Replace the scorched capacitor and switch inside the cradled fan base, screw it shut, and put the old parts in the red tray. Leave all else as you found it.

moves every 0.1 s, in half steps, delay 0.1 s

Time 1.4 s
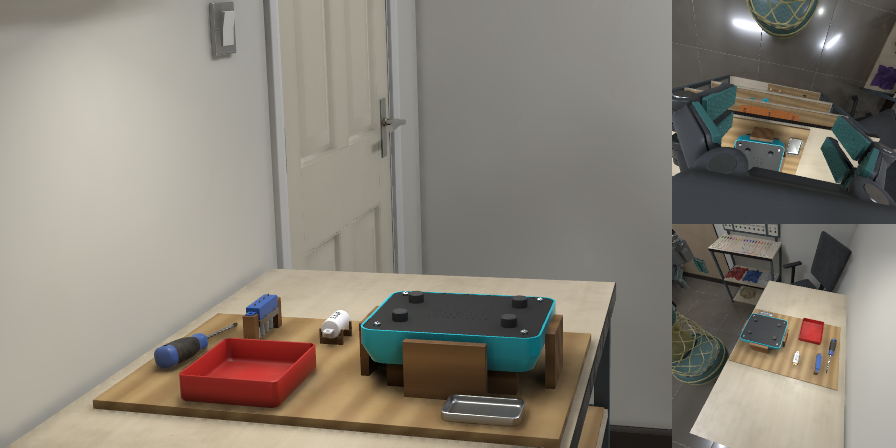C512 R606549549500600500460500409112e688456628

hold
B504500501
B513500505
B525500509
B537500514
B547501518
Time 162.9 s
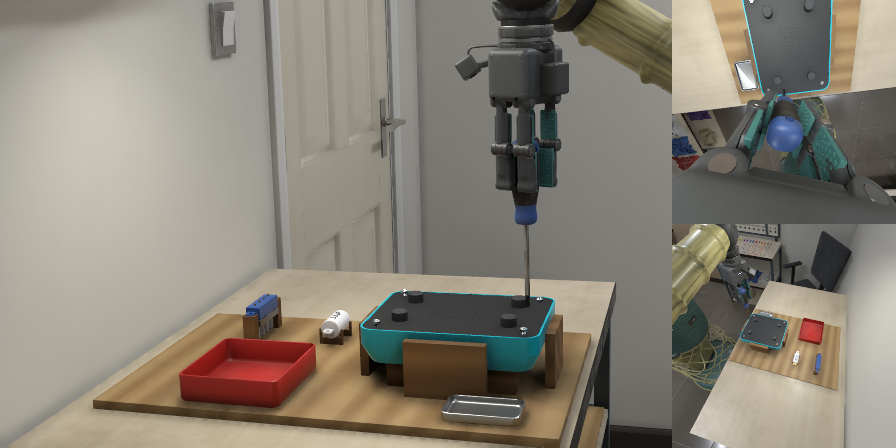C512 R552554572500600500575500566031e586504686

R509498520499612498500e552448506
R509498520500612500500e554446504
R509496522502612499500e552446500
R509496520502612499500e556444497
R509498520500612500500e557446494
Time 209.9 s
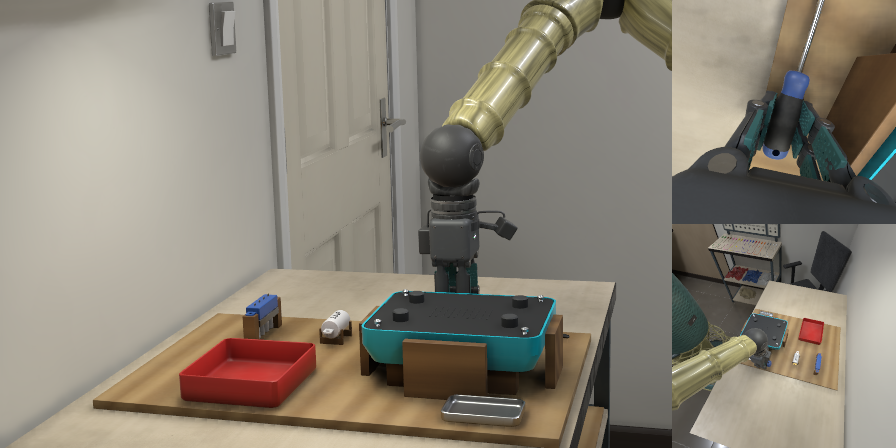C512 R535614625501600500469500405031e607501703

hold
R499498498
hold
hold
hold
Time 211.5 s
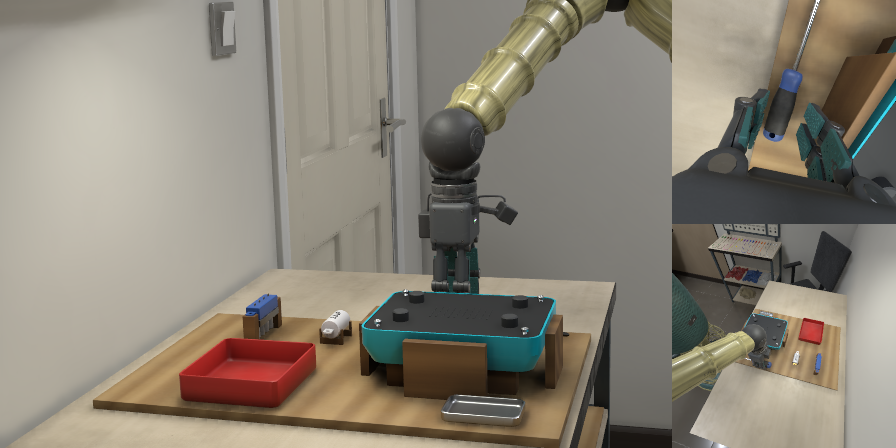C512 R535606625500600500469500405049e609498703

R498438501500506500500e525480500
R499438498500514500500e524474496
R501438497502524499500e525470492
R501436496502530499500e523466486
R503444476500534500500
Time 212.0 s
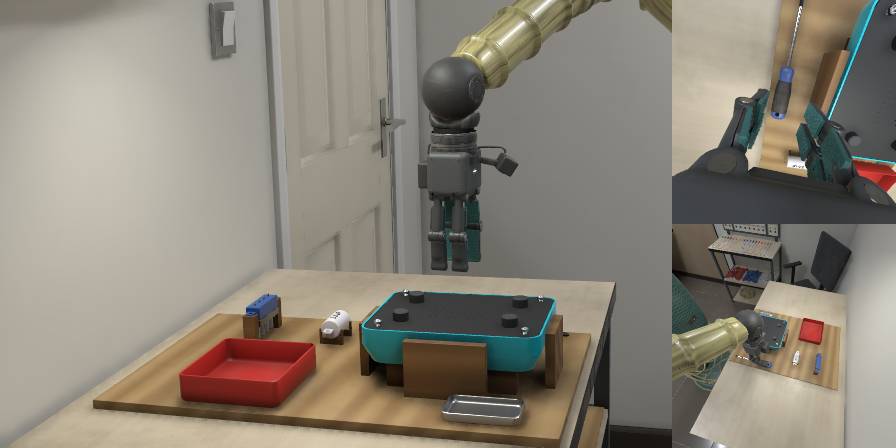C512 R536589625500600500456500410049e616491703

R507456449500534500500
R513474422500534500500e484456442
R517490404500532500500e470458432
R518498398500532500500e467456422
R517500396499534498500e467456416
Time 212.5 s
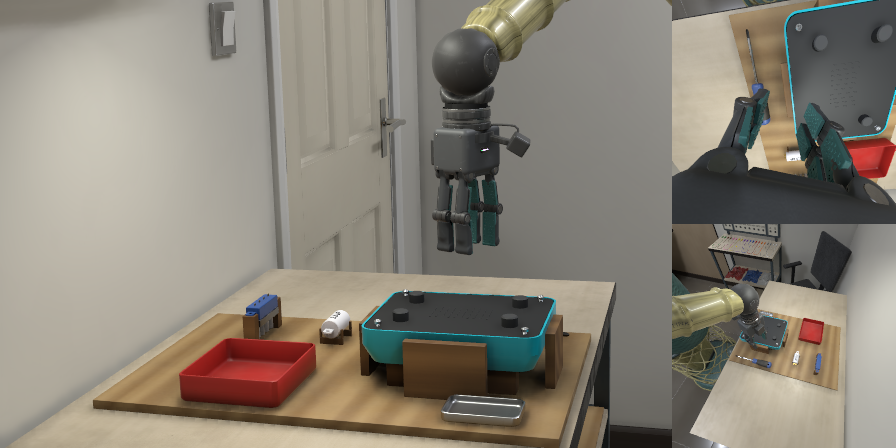C512 R539581607500600501431500428049e615480690

R519502395499534498500e471460415
R519500397498534501500e476462411
R519500397498532501500e479462410
R517500402498532501500e482466411
R512500420500526500500e487476426
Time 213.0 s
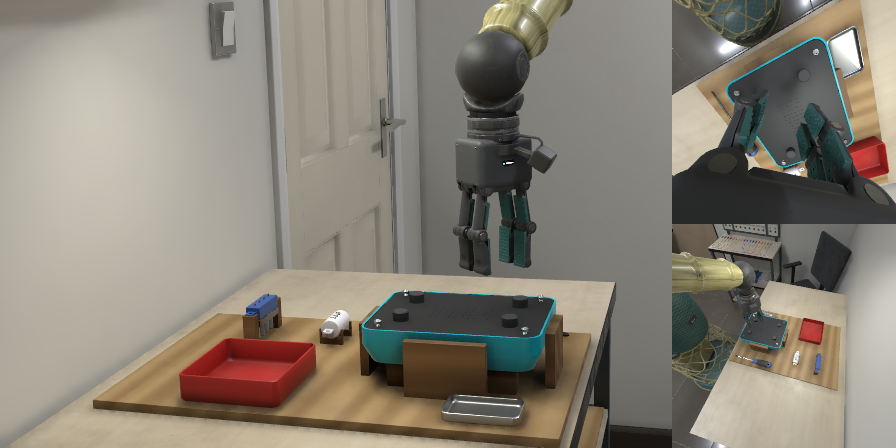C512 R543581582500600501413501451049e608468666

R510500446500518500500e492484450
R507502475498510501500
R502500493
hold
hold
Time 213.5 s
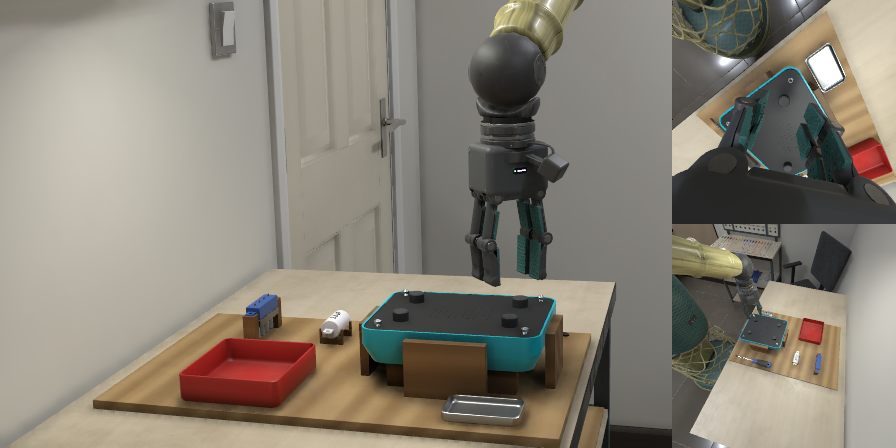C512 R545581569500600501406500465049e606464653

hold
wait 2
R500524500500500500484
R502548499
R501558497e473516488
R501552497e472516490
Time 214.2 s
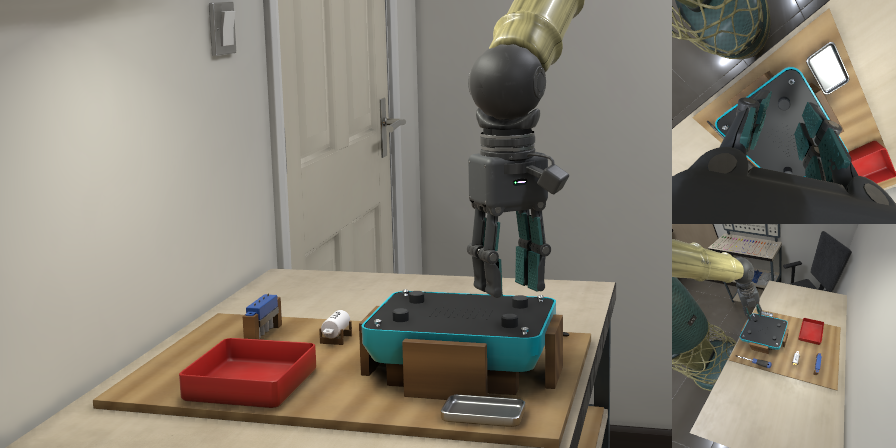C512 R546586569500600500406500465035e604465652

R501538502e480510492
R500524500e489504493
Re495502497
hold
hold
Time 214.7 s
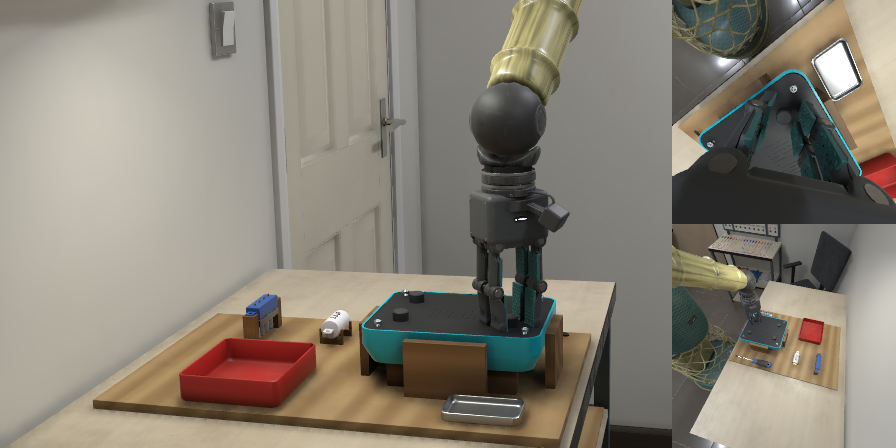C512 R545596569500600500406500465033e599467650

hold
R500500500
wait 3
R500502500
R500504500
R500506500
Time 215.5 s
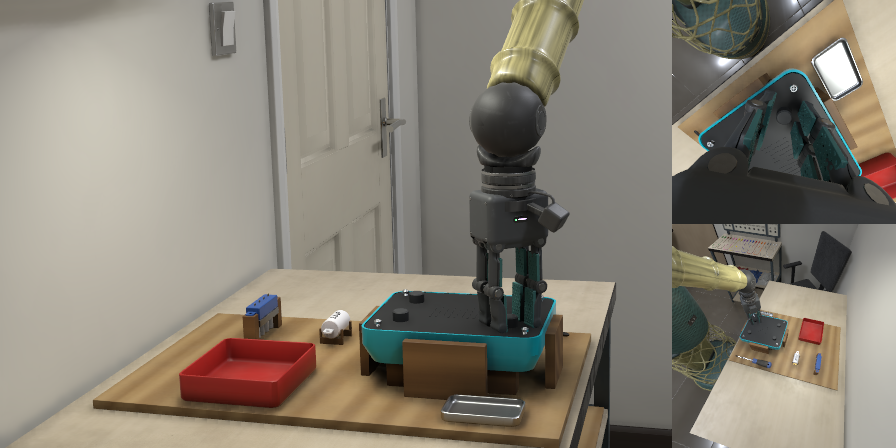C512 R545596569500600500406500465033e599467650

R500500500
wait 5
R500500500500500500490
R500500500500500500490
R500500500500500500490
R500500500500500500477
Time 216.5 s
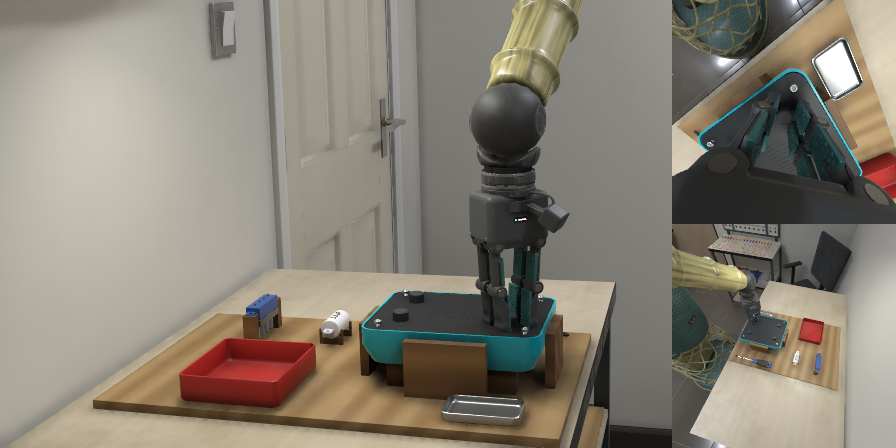C512 R545596569500600500406500465022e599467650

hold
hold
hold
hold
R500498500
R500496500
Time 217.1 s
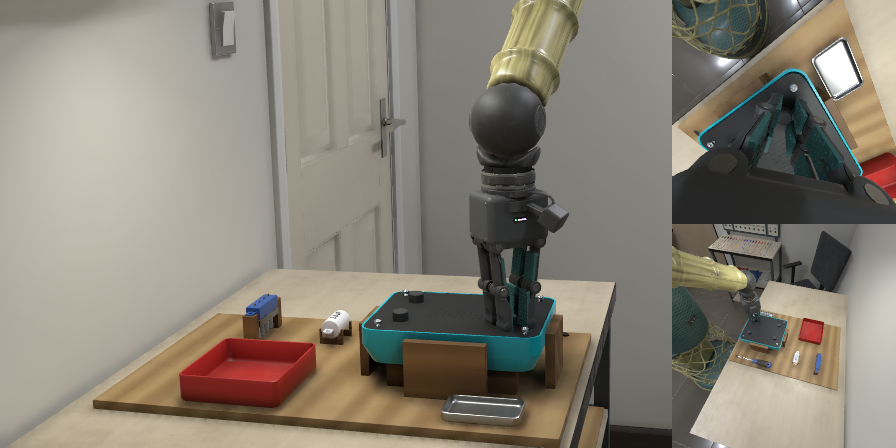C512 R545596569500600500406500465017e599467650

R499494498
R499492498
R500492500
R500492500
R500492500500500500500
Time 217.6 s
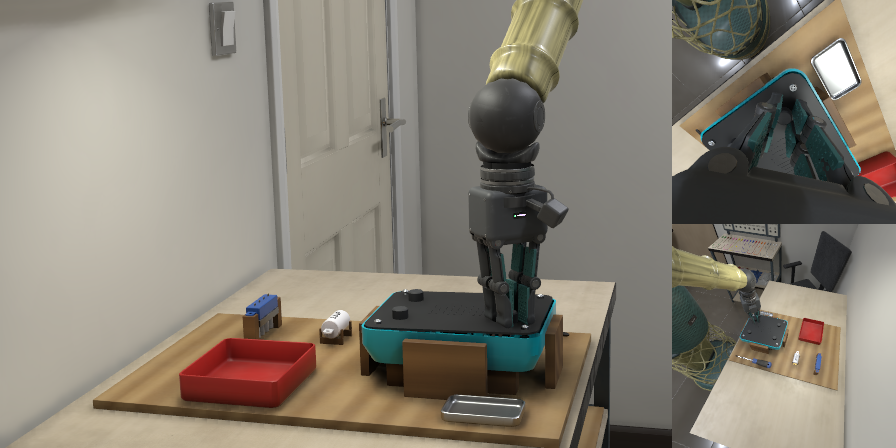C512 R545594569501600500406500465017e599467650

R500492500
hold
hold
hold
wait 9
R499500498
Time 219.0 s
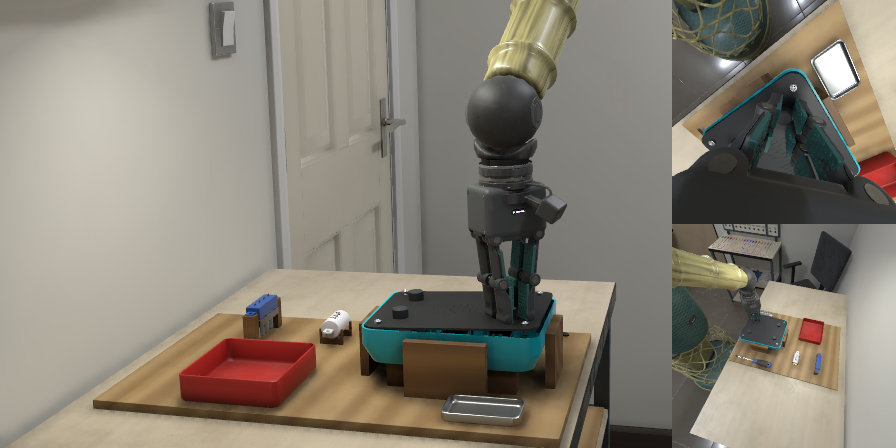C512 R545593569502600500406501465017e599467651

R499502498
R502504499
R502504499
R500506500
R500506500
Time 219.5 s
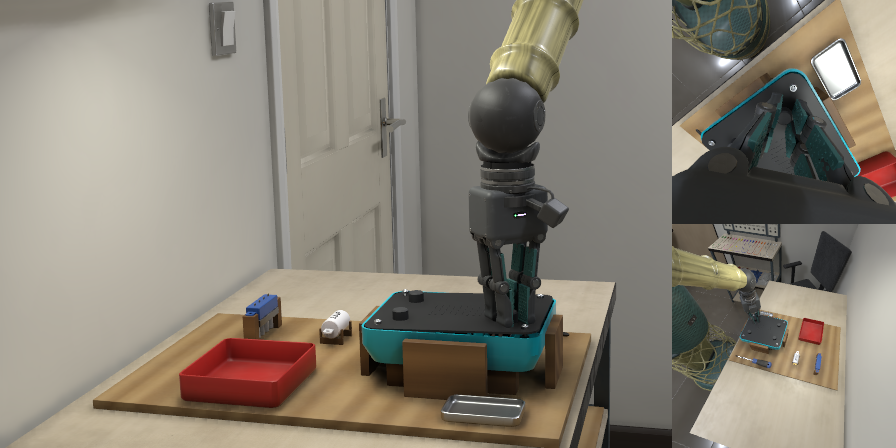C512 R545594569500600500406500465016e599467650

R500506500
hold
R500502500
hold
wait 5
R500496500500500500510
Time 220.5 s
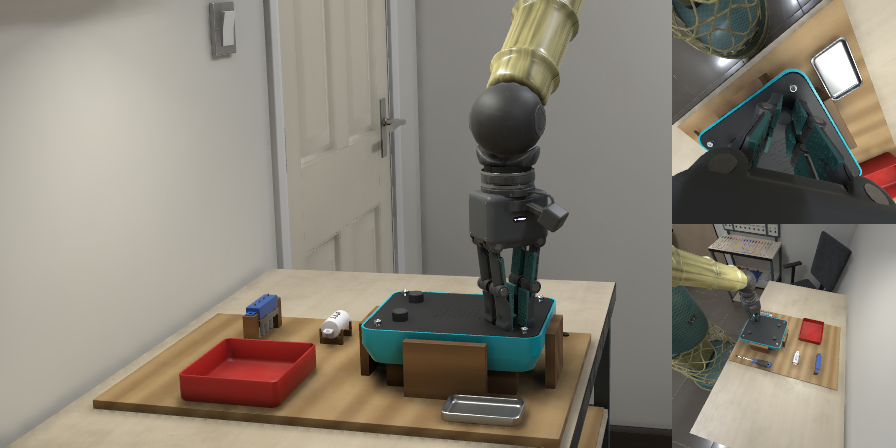C512 R545596569500600500406500465016e599467649

R500492500
R502482499
R502478499e507500515
R500484500e502502514
Re499502504
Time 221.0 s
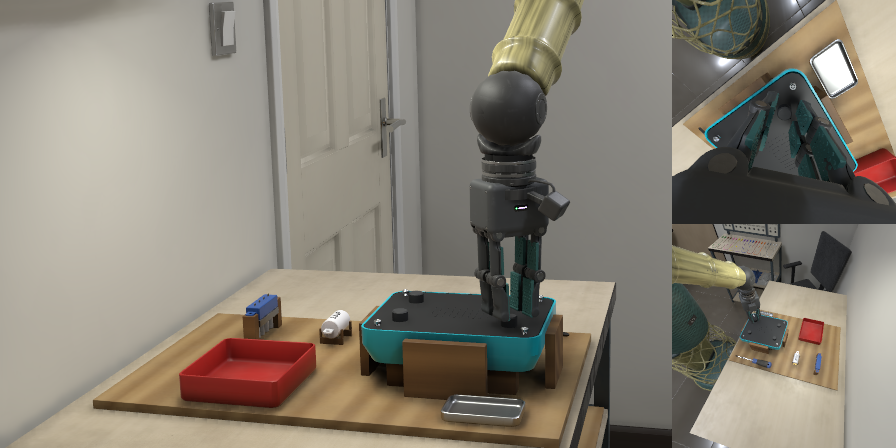C512 R546592569500600500406500465027e601466650

hold
hold
R495482523500500500519
R491470549500496500500
R485476578500482500500e525518578
